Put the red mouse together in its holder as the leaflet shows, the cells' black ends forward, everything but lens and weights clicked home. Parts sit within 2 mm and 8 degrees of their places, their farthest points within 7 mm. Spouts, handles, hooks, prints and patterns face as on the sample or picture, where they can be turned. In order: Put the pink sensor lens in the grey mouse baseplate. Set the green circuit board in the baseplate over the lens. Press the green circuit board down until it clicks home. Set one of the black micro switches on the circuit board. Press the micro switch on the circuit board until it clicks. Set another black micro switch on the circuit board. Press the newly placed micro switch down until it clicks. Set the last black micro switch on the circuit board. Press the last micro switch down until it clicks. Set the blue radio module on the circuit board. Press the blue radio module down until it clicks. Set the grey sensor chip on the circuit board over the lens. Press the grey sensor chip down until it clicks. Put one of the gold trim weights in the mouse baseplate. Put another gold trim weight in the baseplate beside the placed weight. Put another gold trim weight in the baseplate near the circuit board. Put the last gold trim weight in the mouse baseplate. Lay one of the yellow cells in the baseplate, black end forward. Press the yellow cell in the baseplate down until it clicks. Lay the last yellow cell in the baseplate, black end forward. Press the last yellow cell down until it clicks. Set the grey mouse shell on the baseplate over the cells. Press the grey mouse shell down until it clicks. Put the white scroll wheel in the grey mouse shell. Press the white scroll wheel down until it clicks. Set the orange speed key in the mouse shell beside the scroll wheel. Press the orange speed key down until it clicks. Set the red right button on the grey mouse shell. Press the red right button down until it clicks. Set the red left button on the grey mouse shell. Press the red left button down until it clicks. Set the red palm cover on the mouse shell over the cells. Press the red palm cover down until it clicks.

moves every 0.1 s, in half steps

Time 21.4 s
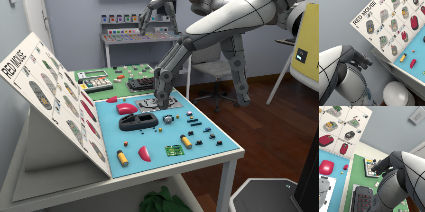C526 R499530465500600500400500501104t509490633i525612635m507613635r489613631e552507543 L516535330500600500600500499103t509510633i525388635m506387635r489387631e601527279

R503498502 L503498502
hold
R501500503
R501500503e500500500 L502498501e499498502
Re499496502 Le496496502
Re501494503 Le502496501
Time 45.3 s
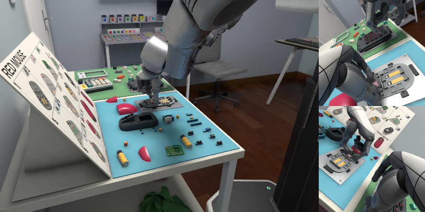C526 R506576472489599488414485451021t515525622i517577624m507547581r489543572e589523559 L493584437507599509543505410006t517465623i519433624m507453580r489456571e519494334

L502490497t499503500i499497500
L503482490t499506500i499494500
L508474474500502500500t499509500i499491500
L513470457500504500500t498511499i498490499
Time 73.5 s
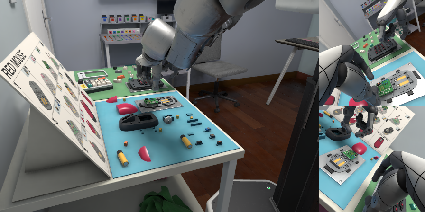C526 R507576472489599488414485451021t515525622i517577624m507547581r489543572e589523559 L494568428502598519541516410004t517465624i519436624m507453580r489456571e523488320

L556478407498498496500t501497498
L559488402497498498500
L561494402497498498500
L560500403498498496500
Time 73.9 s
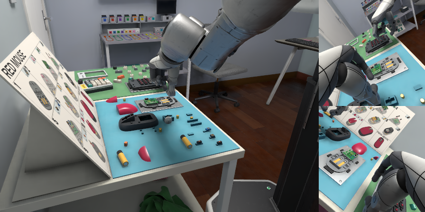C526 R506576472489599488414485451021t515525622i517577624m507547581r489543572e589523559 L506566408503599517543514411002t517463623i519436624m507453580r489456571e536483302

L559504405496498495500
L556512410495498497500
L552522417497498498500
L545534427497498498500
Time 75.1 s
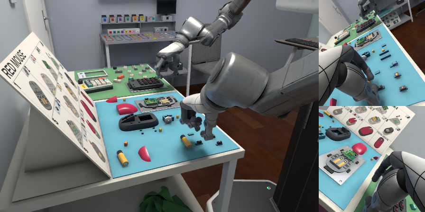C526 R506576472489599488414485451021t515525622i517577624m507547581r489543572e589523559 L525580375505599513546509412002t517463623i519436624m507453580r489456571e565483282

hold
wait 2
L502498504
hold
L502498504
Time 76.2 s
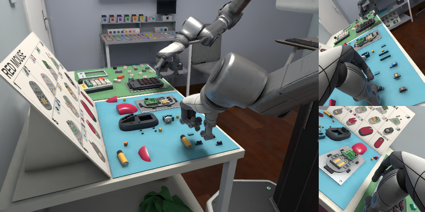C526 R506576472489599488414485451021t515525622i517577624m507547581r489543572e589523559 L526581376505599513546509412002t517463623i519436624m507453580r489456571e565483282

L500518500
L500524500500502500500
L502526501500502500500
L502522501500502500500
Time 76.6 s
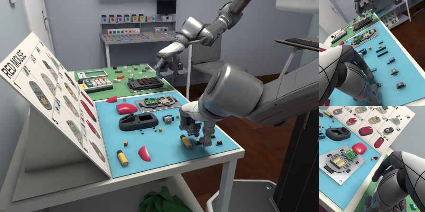C526 R506576472489599488414485451021t515525622i517577624m507547581r489543572e589523559 L525586376505599513545509411002t517463623i519436624m507453580r489456571e564487284

L503514499
L503506499
L502502501
hold
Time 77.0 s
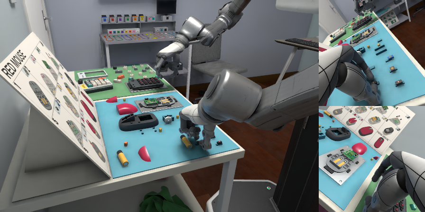C526 R506576472489599488414485451021t515525622i517577624m507547581r489543572e589523559 L525588376506599513544509411002t517463623i519436624m507453580r489456571e564488284

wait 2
Lt501496500i501504500
Lt501495500i501505500
Lt501495500i501505500
Lt501495500i500506500
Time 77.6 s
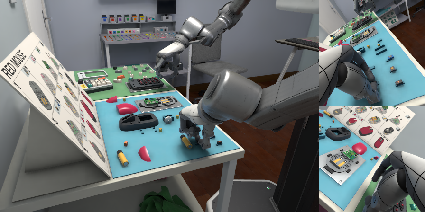C526 R506576472489599488414485451021t515525622i517577624m507547581r489543572e589523559 L525588376506599513544509411000t518459623i520440624m507453580r489456571e564488284

Lt500499500i500501500
Lt500497499i500503498m500500499r500500499
L500498500m500500497r500500497
Lt500496499i500503499
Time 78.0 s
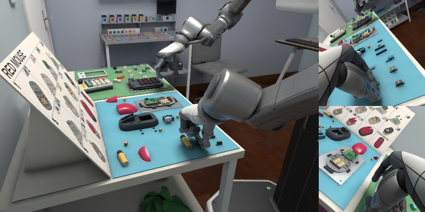C526 R506576472489599488414485451021t515525622i517577624m507547581r489543572e589523559 L525588376506599513544509411000t518457623i519441624m507453579r489456570e564488284

Lm500500497r500500497
Lm500500497
hold
hold
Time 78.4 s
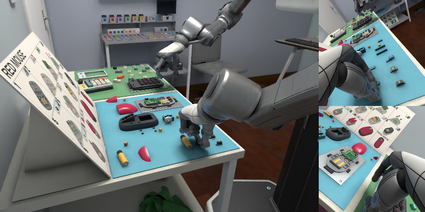C526 R506576472489599488414485451021t515525622i517577624m507547581r489543572e589523559 L525588376506599513544509411000t518457623i519442624m507453575r489456567e564488284

L502494501
L501490503
L494482515
L485474530
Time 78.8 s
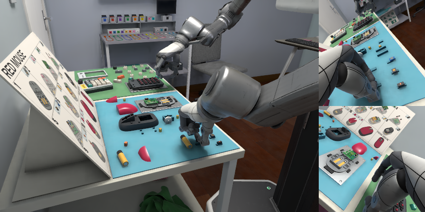C526 R506576472489599488414485451021t515525622i517577624m507547581r489543572e589523559 L524586377506599513544509411000t518457623i519441624m507453575r489456567e563487284

L470466552
L458464568e433492535
L450468579e421496549
L447474587500498500500e420504558
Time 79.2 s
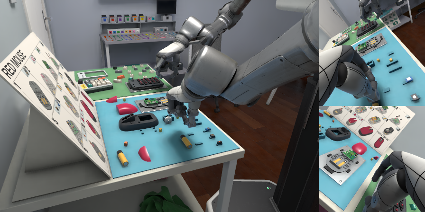C526 R506576472489599488414485451021t515525622i517577624m507547581r489543572e589523559 L516579390506599513544509411000t518457623i519441624m507453575r489456567e550486291

L445484591
L444490593
L445496591499498502500
L446500589
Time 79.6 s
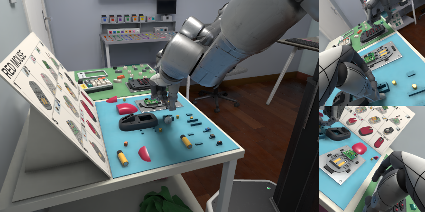C526 R506576472489599488414485451021t515525622i517577624m507547581r489543572e589523559 L504577409506599512545508411000t518457623i519441624m507453575r489456567e534489306

L449504584
L452508576
L458512566501498503500
L466512554
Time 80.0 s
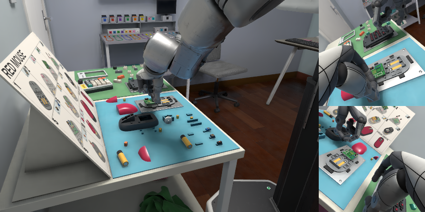C526 R506576472489599488414485451021t515525622i517577624m507547581r489543572e589523559 L493579426506599512546508412000t518457623i519441624m507453575r489456567e524492322

L478508538
L487504523
L495502509
hold
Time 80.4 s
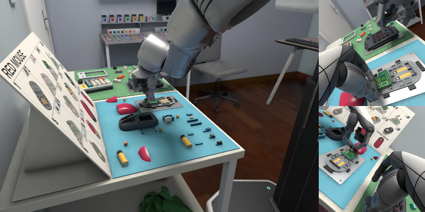C526 R506576472489599488414485451021t515525622i517577624m507547581r489543572e589523559 L489581432505599512546509412000t518457623i519441624m507453575r489456567e521494328

hold
hold
hold
hold
L502498497
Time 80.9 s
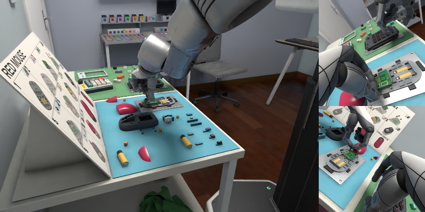C526 R506576472489599488414485451021t515525622i517577624m507547581r489543572e589523559 L489581432505599512546509412000t518457623i519441624m507453575r489456567e522494328

hold
Lt500496498r500499499
Lt500496498
Lt500496498
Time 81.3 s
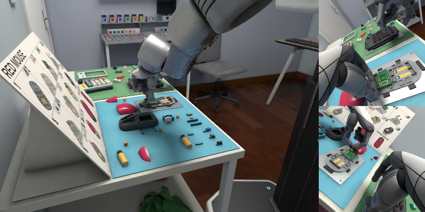C526 R506576472489599488414485451021t515525622i517577624m507547581r489543572e589523559 L489581432505599512546509412000t518457623i519441624m507453575r489455566e522494328

Lt500497498
L503502499t500497498
L503506499t500497499
L501510498501500498500t499497499
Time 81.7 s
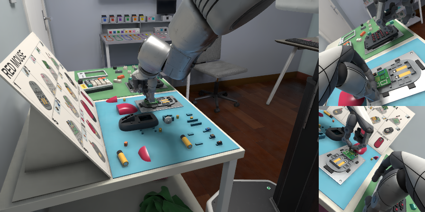C526 R506576472489599488414485451021t515525622i517577624m507547581r489543572e589523559 L489582432505599512546509412000t518457622i519441624m507453575r489455566e522495328

L501510498t499497499
L501506498t499497499
L503504499t499497499
Lt499497499
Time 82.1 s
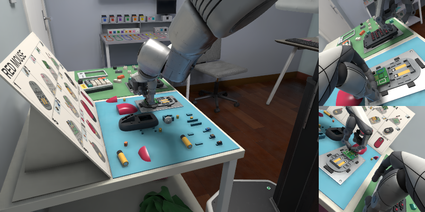C526 R506576472489599488414485451021t515525622i517577624m507547581r489543572e589523559 L489584432506599513546509412000t518457622i519441624m507453575r489455566e522496328

Lt499497499
Lt499497499
Lt499497499
Lt499497499
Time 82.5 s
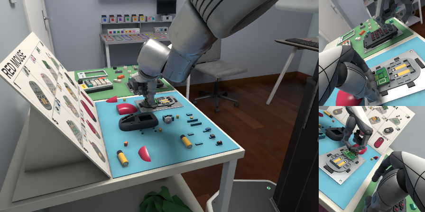C526 R506576472489599488414485451021t515525622i517577624m507547581r489543572e589523559 L489584432506599513546509412000t518457622i519441624m507453575r489455566e522496328

Lt500499500i500501500
Lt500501500i500499500
hold
Lt500502500i500498500
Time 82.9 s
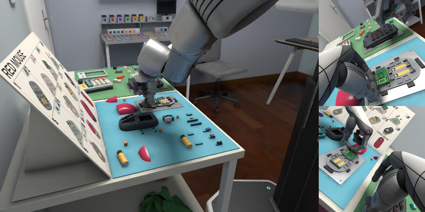C526 R506576472489599488414485451021t515525622i517577624m507547581r489543572e589523559 L489584432506599513546509412000t518458622i519441624m507453575r489455566e522496328

Lt500503500i500497500m500500501r500500501
Lt499505500i499495500m500500502r500501503
Lr500501504
Lm500500502
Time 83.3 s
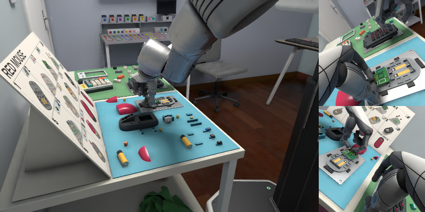C526 R506576472489599488414485451021t515525622i517577624m507547581r489543572e589523559 L489584432506599513546509412001t518462622i519436624m507453577r489456569e522496328

Lm500500502r500500502
Li500500499m500500502
L501494498m500500502r500500501
L501490498m500500502
L501488498
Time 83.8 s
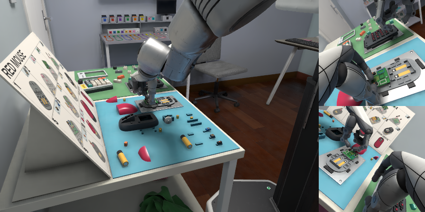C526 R506576472489599488414485451021t515525622i517577624m507547581r489543572e589523559 L489583432506599513546509412002t517463622i519436624m507454579r489456571e522495328

L503490499
hold
L503496499
hold
hold
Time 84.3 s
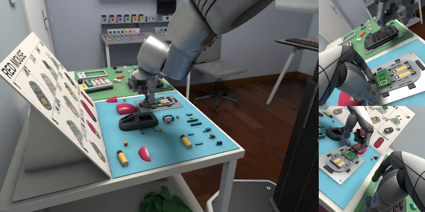C526 R506576472489599488414485451021t515525622i517577624m507547581r489543572e589523559 L489582432506599513546509412002t517463622i519436624m507454580r489456571e522495328

L501496503503504502500
L499496506507508504500
L497498510510510506500
L497500510512510507500
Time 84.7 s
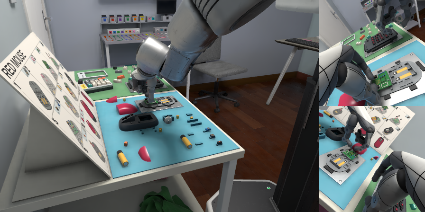C526 R506576472489599488414485451021t515525622i517577624m507547581r489543572e589523559 L489581433504599517542514410002t517463622i519436624m507454580r489456571e522496328

L499502506
L502504501
L503510499
L503514499
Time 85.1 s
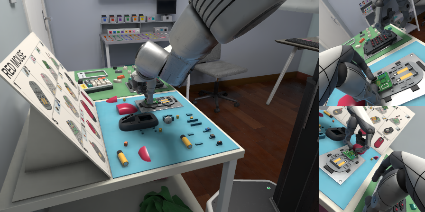C526 R506576472489599488414485451021t515525622i517577624m507547581r489543572e589523559 L488583434503598520539517410002t517463622i519436624m507454580r489456571e523498328

L501518498
L503526499
L503530499
L502532501t499503503
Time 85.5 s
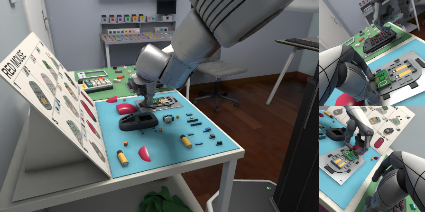C526 R507576471489599488414484451021t515525622i517577624m507547581r489543572e589523559 L488585434502598520539518410000t518460618i519436624m507454580r489456571e524499329

L502530504
L502528504t498506506
Lt498507507
Lt498508508
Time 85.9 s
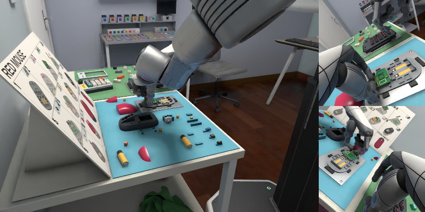C526 R507576471489599488414485451021t515525622i517577624m507547581r489543572e589523558 L488585433502598520539518410000t519459617i519436624m507454580r489456571e524500329

Lt498509508
Lt498510509
L502522504t497511509
L502512504
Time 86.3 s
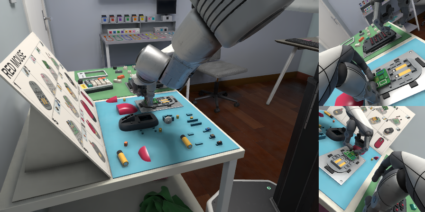C526 R507576472489599488414485451021t515525622i517577624m507547581r489543572e589523559 L488585434502598520539518410000t518460618i519436624m507454580r489456571e523499329

L502494504t497511509
L504470500t497511508
L510448490t498510506e493462480
L524434475t500502500e498448464
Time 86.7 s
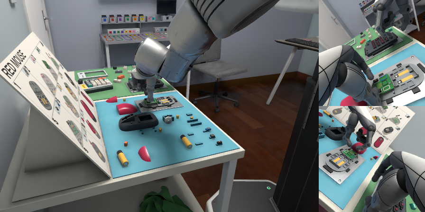C526 R506576472489599488414485452021t515525622i517577624m507547581r489543572e589523559 L488579434503598519540517410009t516470627i519436624m507454580r489456571e522495326

L542438455500500500500t501494496e512454447
L557452438498498499500t502493495e527462433
L566466425498498496500e541470425
L571476416498498496500t501497498e552474422
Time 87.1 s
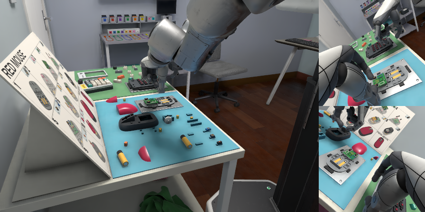C526 R507576472489599488414485451021t515525622i517577624m507547581r489543572e589523559 L499568422502598519541516410003t517464623i519436624m507454580r489456571e528487312

L573484413497498498500
L576492412497498498500t500499500
L578498413498498496500
L577502415496498495500
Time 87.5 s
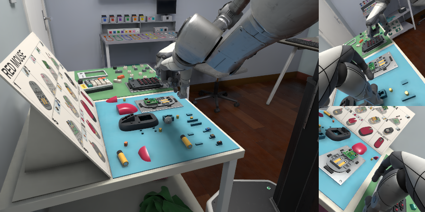C526 R506576472489599488414485451021t515525622i517577624m507547581r489543572e589523559 L512566406503599517543514411002t517463622i519436624m507454580r489456571e544483295

L573510417
L567518423497498498500
L561530431497498498500
L554542439
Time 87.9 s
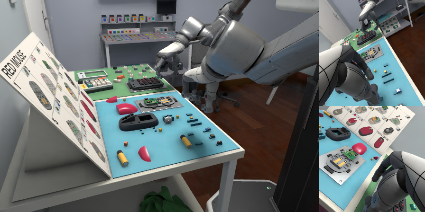C526 R506576472489599488414485451021t515525622i517577624m507547581r489543572e589523559 L527568389504599515544511411002t517463622i519436624m507454580r489456571e560481284

L547546446497500498500
L544546452
L535536463498498499500
L524526475
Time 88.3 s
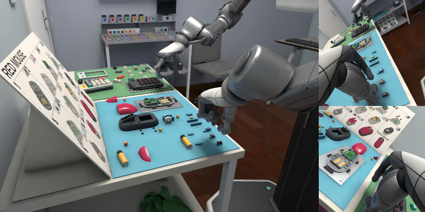C526 R506576472489599488414485451021t515525622i517577624m507547581r489543572e589523559 L537578377505599513545509411002t517463622i519436624m507454580r489456571e572484279

L515514486
hold
hold
hold
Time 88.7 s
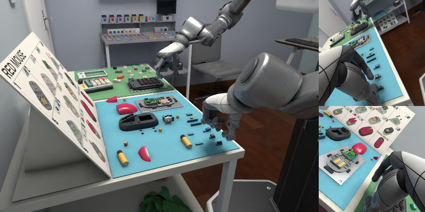C526 R506576472489599488414485451021t515525622i517577624m507547581r489543572e589523559 L539580375505599513546509411002t517463622i519436624m507454580r489456571e575485279

hold
hold
L501498503
hold
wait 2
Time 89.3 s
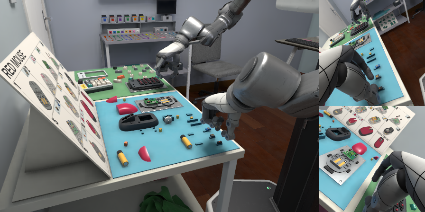C526 R506576472489599488414485451021t515525622i517577624m507547581r489543572e589523559 L539580375505599513546509411002t517463622i519436624m507454580r489456571e574485279

L502506501
L502512501500502500500
L502518501
L503524502500504500500
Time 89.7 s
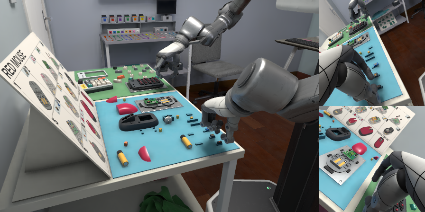C526 R506576472489599488414485451021t515525622i517577624m507547581r489543572e589523559 L539583375505599513545509411002t517463622i519436624m507454580r489456571e574486280

L503526502
L502522501
L502514501
L502506501
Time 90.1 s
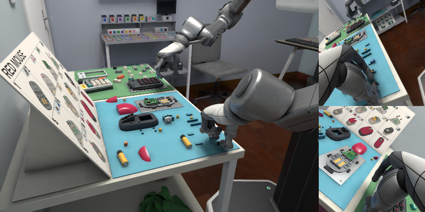C526 R506576472489599488414485451021t515525622i517577624m507547581r489543572e589523559 L539588375505599513544509410002t517463622i519436624m507454580r489456571e574490281

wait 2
Lt500498500i500501500
Lt501495500i501505500
L501500498t501495500
Lt501495500i501505500
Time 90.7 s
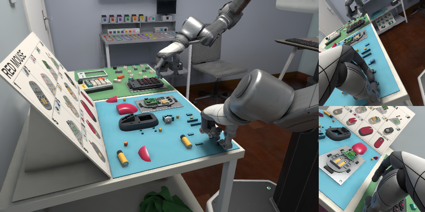C526 R506576472489599488414485451021t515525622i517577624m507547581r489543572e589523559 L539588375505599513544509410000t518459622i519439624m507454580r489456571e574490281

Lt501495500i500505500
L502498501i500505500
Lt500498499i500502499m500499499r500500499
Lt500497498m500499498r500500498
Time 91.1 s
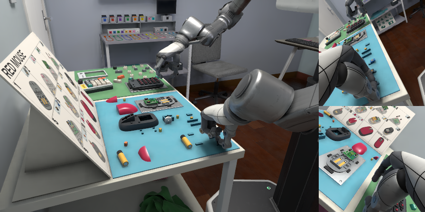C526 R506576472489599488414485451021t515525622i517577624m507547581r489543572e589523559 L539588375505599513544509410000t518457623i519442625m507453580r489456571e574490281

Lm500500497r500500497
Lm500500497r500500497
hold
hold
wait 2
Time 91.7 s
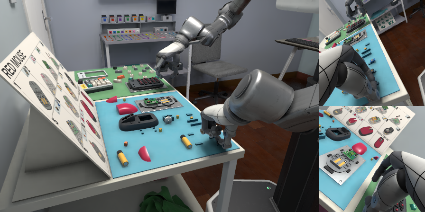C526 R506576472489599488414485451021t515525622i517577624m507547581r489543572e589523559 L539588375505599513544509410000t518457622i519441624m507453576r489456567e574490281

hold
hold
L502494501
L499488506
L487478518
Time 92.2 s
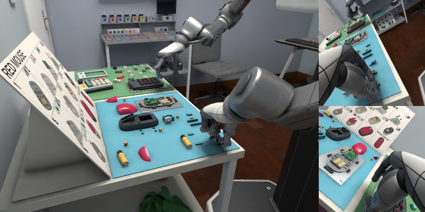C526 R506576472489599488414485451021t515525622i517577624m507547581r489543572e589523559 L538586376505599513544509411000t518457622i519441624m507453576r489456567e573490281

L476472534
L459466555
L446464573e409494542
L437468586e400500553
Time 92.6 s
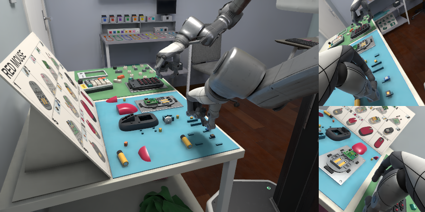C526 R506576472489599488414485451021t515525622i517577624m507547581r489543572e589523559 L528580388505599513544509410000t518457622i519441624m507453576r489456567e560488286

L432476590500498500500
L431484592
L431492592t499498499m500500499r500499499
L434498591499498502500
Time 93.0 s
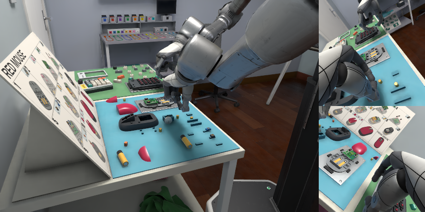C526 R506576472489599488414485451021t515525622i517577624m507547581r489543572e589523559 L513577408506599513545509411000t518457622i519441624m507453575r489456567e541491300

L436500588
L438504584
L441508579502498501500
L448512569
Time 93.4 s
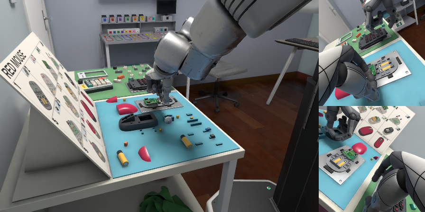C526 R506576472489599488414485451021t515525622i517577624m507547581r489543572e589523559 L500579425506599513546508411000t518457622i519441624m507453575r489455566e528494317

L457512558
L470508540
L482504524
L492502509t499497499i500503498
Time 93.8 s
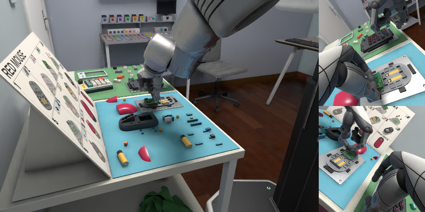C526 R506576472489599488414485451021t515525622i517577624m507547581r489543572e589523559 L494581433506599513546508411000t518457622i519441624m507453575r489455566e523496327

hold
hold
hold
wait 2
L502500497
